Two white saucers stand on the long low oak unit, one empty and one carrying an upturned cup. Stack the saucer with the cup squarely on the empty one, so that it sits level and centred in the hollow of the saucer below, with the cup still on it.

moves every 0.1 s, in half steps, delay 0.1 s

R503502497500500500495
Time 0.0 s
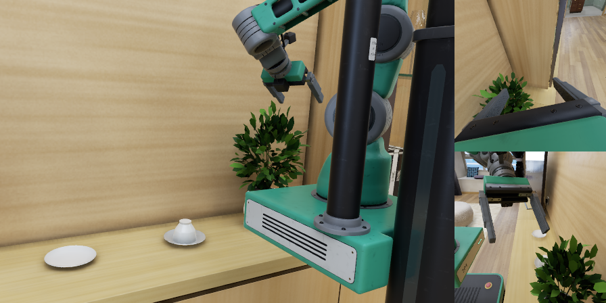C510 R554511545552553567582491444110e573436446

R494508492499500504500
R484522486497498508483
R469544474493496514500
R453566465488494521470
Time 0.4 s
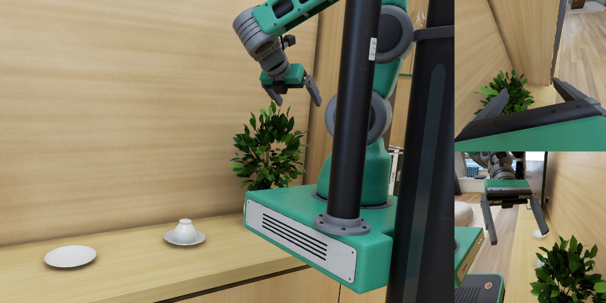C510 R552514543550556566583493444108e573436445

R444580460487494525500
R440586458486494527474
R440586458486494529500
R440584458484494528480
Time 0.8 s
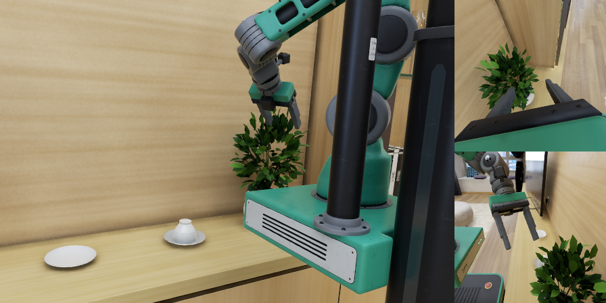C510 R540531536536569563585503448072e574436445

R440584460484492528500
R438586459486492529484
R439586462486494529500
R438586464484494528484
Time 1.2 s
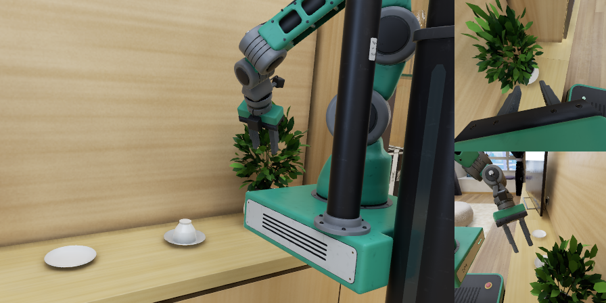C510 R528548529519580557586515451044e574436446

R440586466483492530500
R439586468485492531485e444510534
R438586470485492531500e435516541
R440588473486492529491
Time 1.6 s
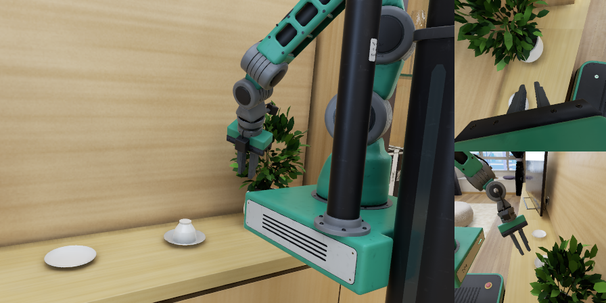C510 R515566523500587549584526452019e568437448

R440586477486494529500
R440588479486494529500
R439588485486492529500
R442588491488492530500
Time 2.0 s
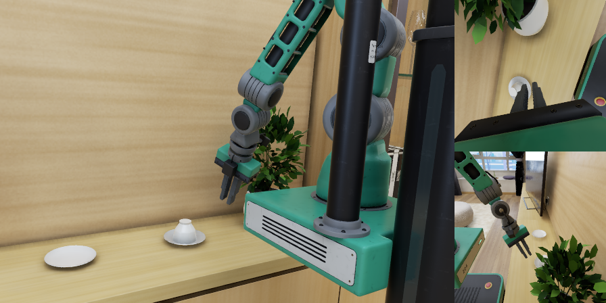C510 R502584519481590539580537453013e555441457

R448584497488494530500
R453580503488494528500
R462562506490496522500
R477542507495496515500
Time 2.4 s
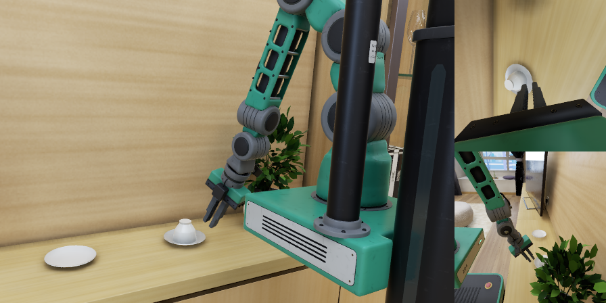C510 R492601519464588530574547452013e542451472

R488522504497498509500
R495508502
hold
hold
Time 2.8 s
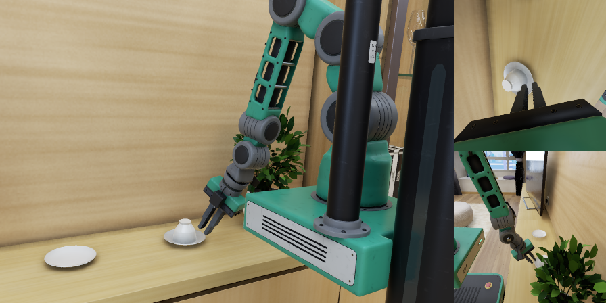C510 R489605519459587528572550452013e539456479

hold
hold
R501502496
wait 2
R501502498
R499510502
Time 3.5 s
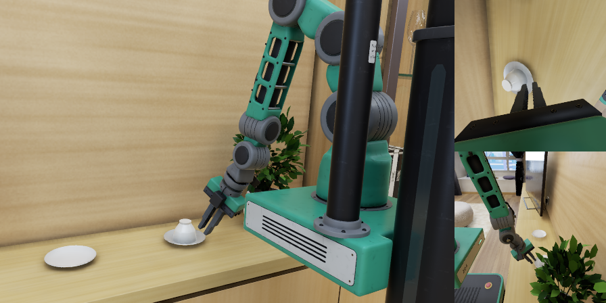C510 R489605519459587528572550452013e539456479

R498520506
R497526509
R497530509
R492530510
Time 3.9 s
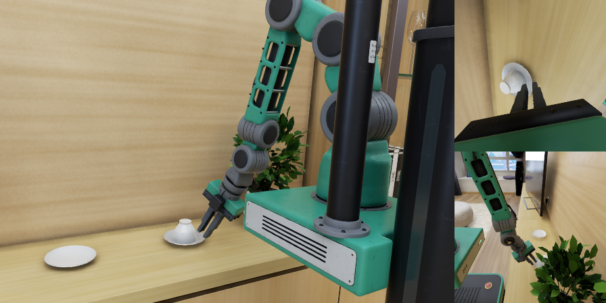C510 R489609520459587527572550452013e537459482

R492530510
R494524506
R494516504
R492512504
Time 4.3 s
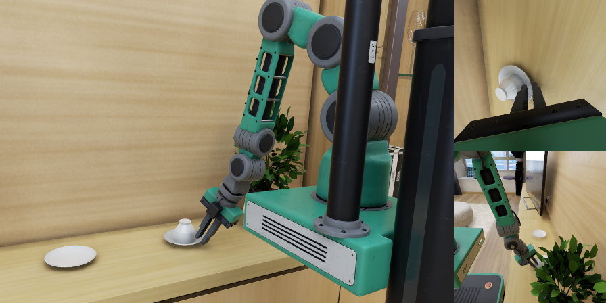C510 R487614523459587528572550452013e534464486

R490510505
R492506506
R492502504
R495502502502500501487
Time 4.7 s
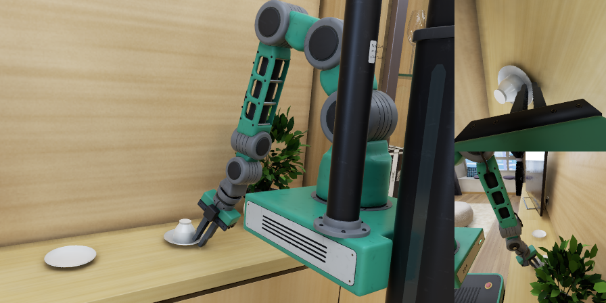C510 R486616524459587528572550452013e533466487

hold
hold
hold
hold
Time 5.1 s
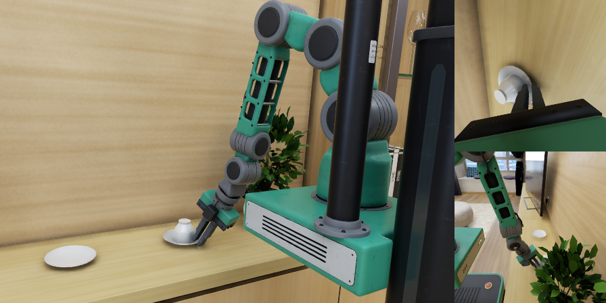C510 R485616524458586528572550452008e532466487

hold
R501502498500500500500
R501502498505498510500
R501502498512498519500
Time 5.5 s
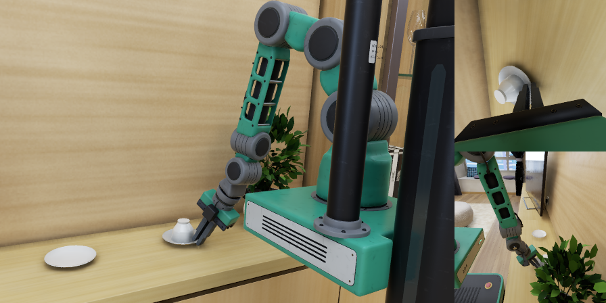C510 R485616525457586529571551452007e532466487

R503502497516500527500
R501500496519500530500
R501500498521500531500
R501498496521500532500
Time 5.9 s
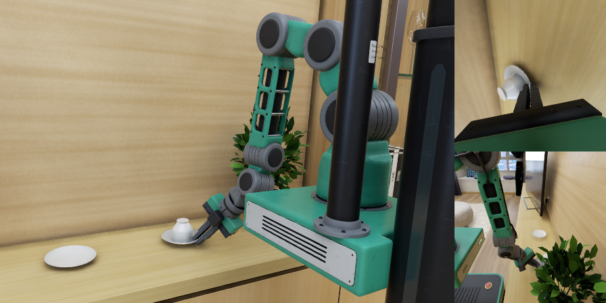C510 R484616525443573537561568460005e535473493

R503494497521500532500
R504488499519500530500
R506478502516500522500
R504468501509500516500
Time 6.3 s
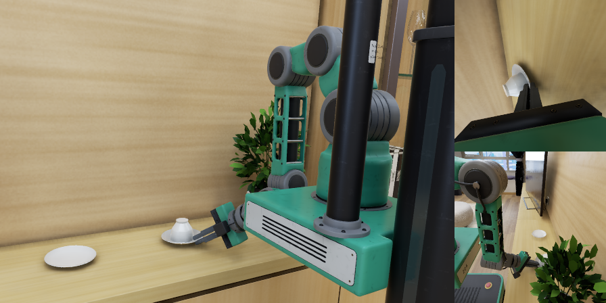C510 R484615524430554547545584470003e544491502

R503464499506500508500
R503468497
R505480498
hold
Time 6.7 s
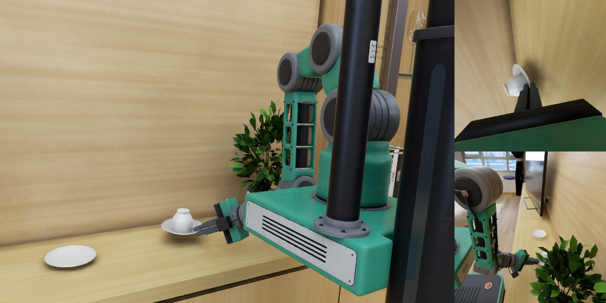C510 R484608525427548549540588474003e548491501

hold
R503500497501500503500
hold
hold
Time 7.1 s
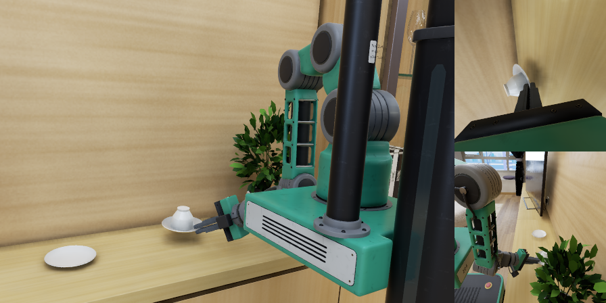C510 R484607525427547549539588474003e549491501

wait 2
R505502498
hold
R505500498
hold
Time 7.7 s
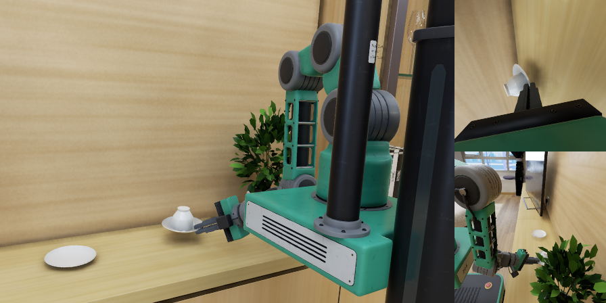C510 R484607525427547549539588474003e549491501

R505500498
hold
R501500496
R494496492501498503500
R482492483500494500500e474478489
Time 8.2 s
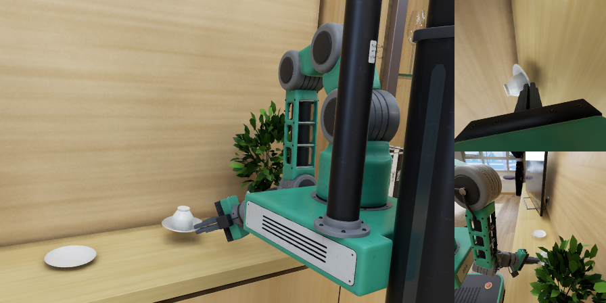C510 R484607525427547549539588474003e549491501

R470490477500492500500e462470483
R452488468500488500500
R436488459500484500500
R425486453500484500500
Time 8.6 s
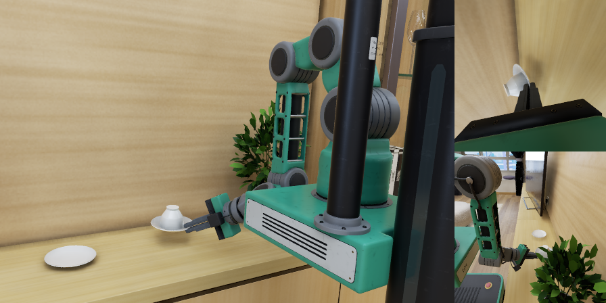C510 R476605520424548544541588476003e543487497

R422488450500482500500
R422492450501482498500
R422494450501482498500
R422496450500484500500
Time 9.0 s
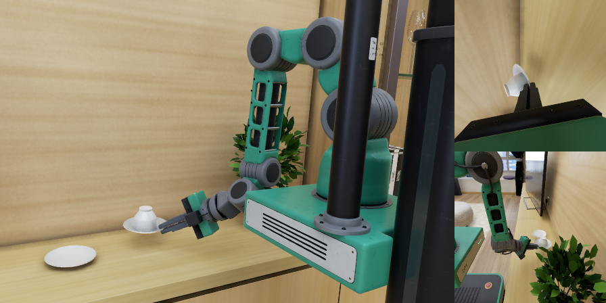C510 R459602510420549534545587482003e529480489

R422498450500484500500
R420498449499484497500
R422500450499484497500
R422502450500484500500
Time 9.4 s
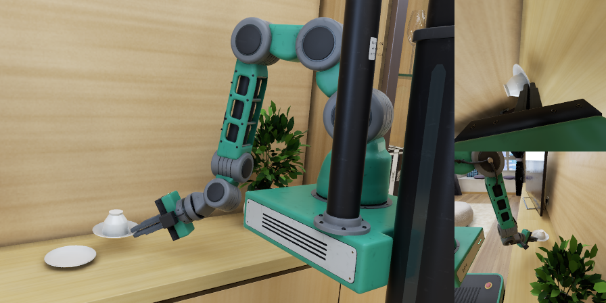C510 R442602500417550524548587487003e519477480

R422504450500484500500
R429504454500484500500
R442504461498486499500
R459506471498490499500
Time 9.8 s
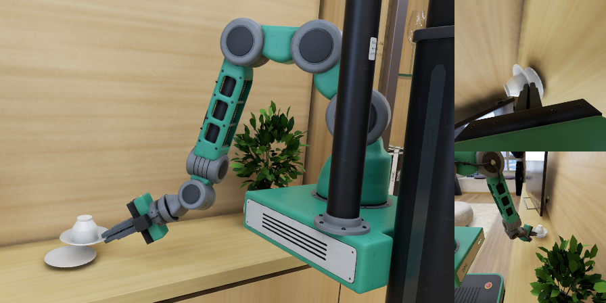C510 R427603490415551514550586492003e513479473

R475504481500494500500
R489504490
R496500494
hold
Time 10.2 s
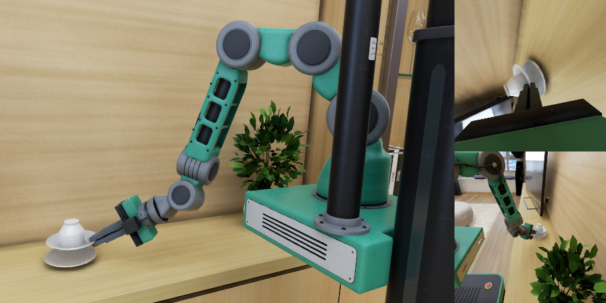C510 R421604487415552511551586494003e511481471

hold
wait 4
R498498499
hold
R501500498
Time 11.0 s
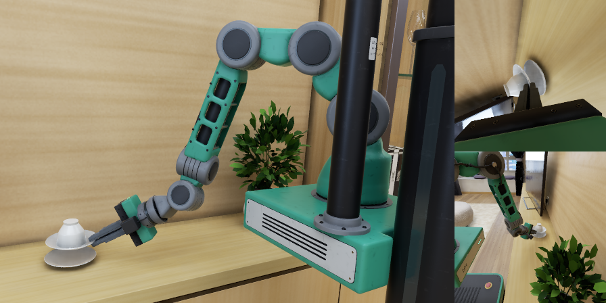C510 R421604487415551511551586494003e510481471

hold
R501502498
R501510498499500497500
R502522501496500494500
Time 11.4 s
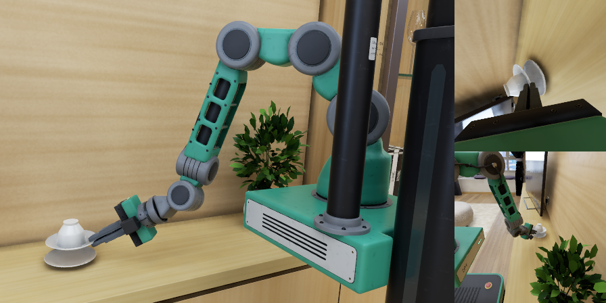C510 R421604487415551511551586494003e510481471

R502532501496502494500
R503536499496502494500
R501530498
R503518499
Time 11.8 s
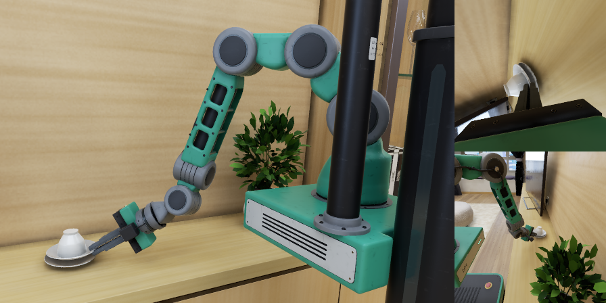C510 R421611488418556509555583491003e509484472

R503510499500500500500
R501506498500500500510
hold
R501502498500500500500
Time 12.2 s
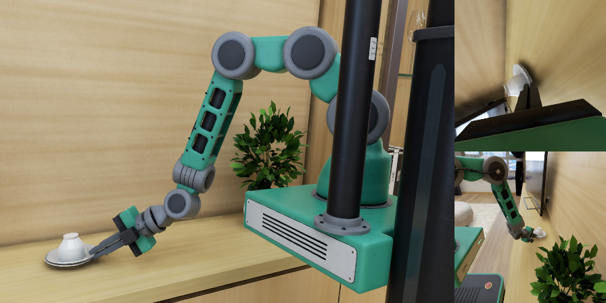C510 R421613488418556509556582491003e508486473

hold
hold
hold
hold
hold
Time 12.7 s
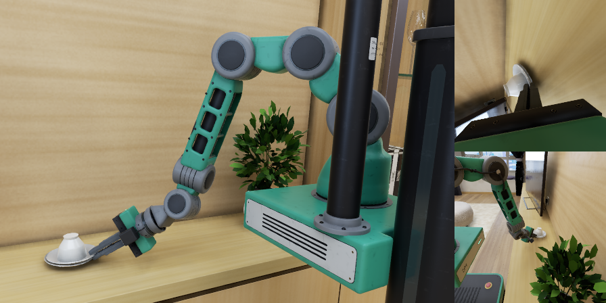C510 R421613488418557509556582491004e508486473

R503500497
R508496494
R513494492
R508490494
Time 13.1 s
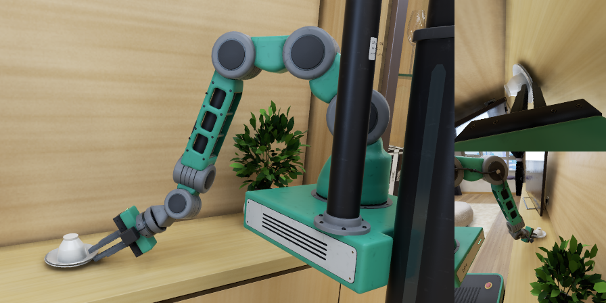C510 R422613488418557509556582491013e508486473

R499490497
R487494500
R481500500
R483502500
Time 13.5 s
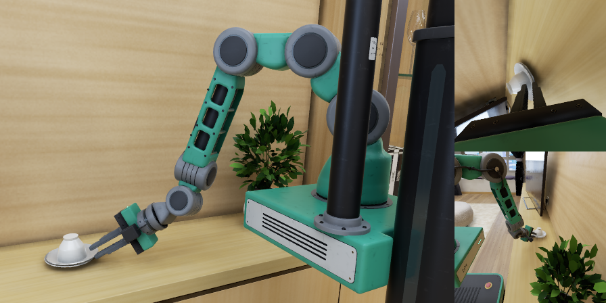C510 R422611487418556509556582491013e509484472

hold
R501500498
hold
hold
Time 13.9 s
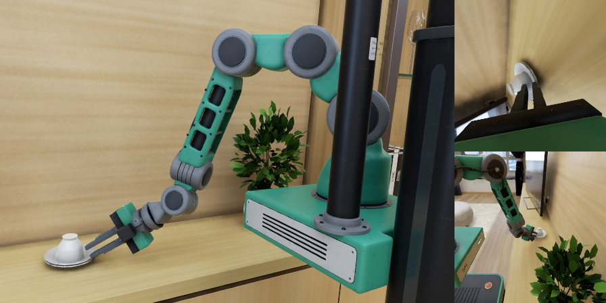C510 R420611487418557509556582491013e508485472

hold
R514492496500500500506
R527478495500500500540
R541454493500500500540
R549434494500500500540
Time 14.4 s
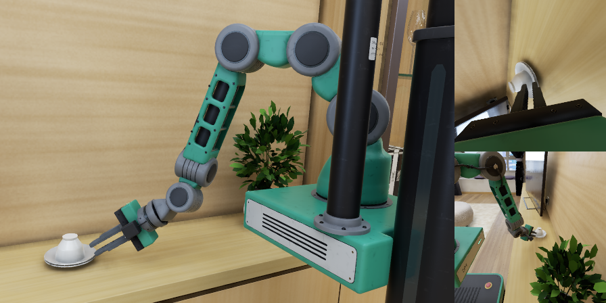C510 R424608487418557509556582491013e510482472

R551422492500500500540
R543422492500500500540
R530440493500500500540
R516460495500500500540
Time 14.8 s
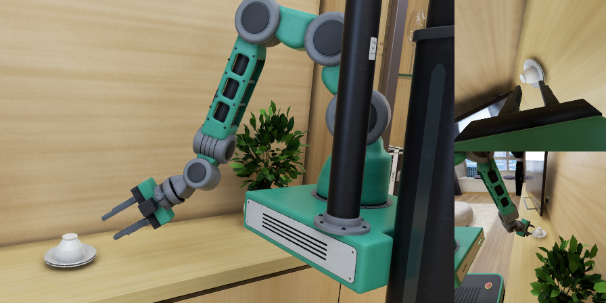C510 R433592486418556509556582491048e520467470

R508482494500500500540
R501494496500500500540
R499502497500500500539
hold
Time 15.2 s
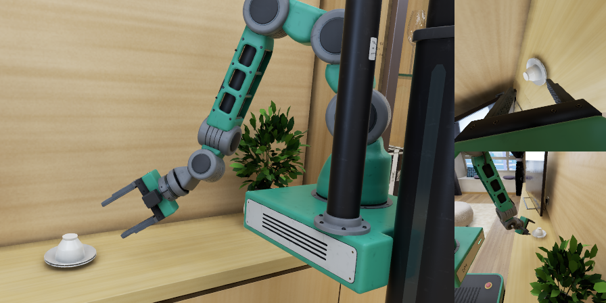C510 R435589486418557509556582491084e524463468

hold
hold
hold
hold
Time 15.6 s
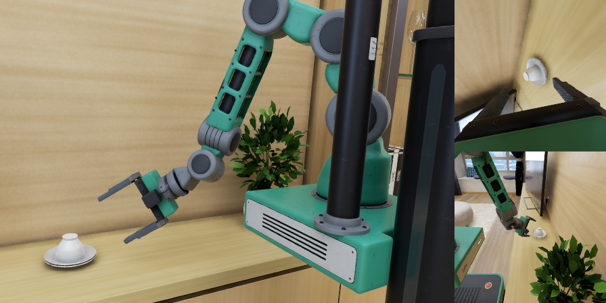C510 R435589486418557509556582491110e524463469

hold
hold
hold
hold
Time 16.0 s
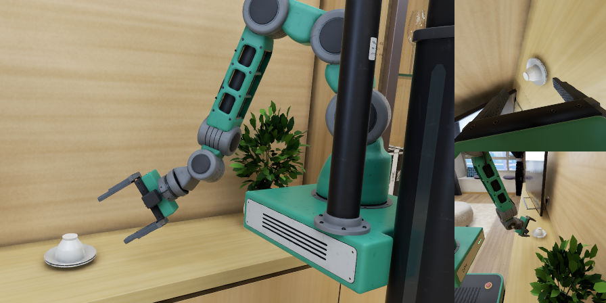C510 R435589486418557509556582491110e524463469

hold
hold
hold
hold
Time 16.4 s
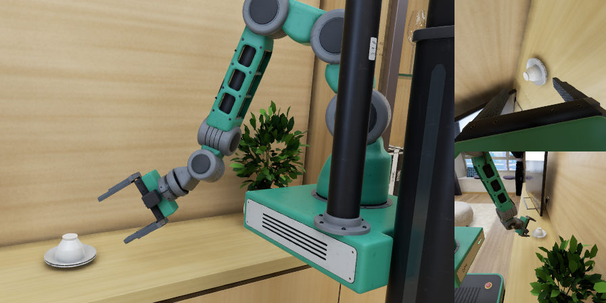C510 R435589486418557509556582491110e524463469

done
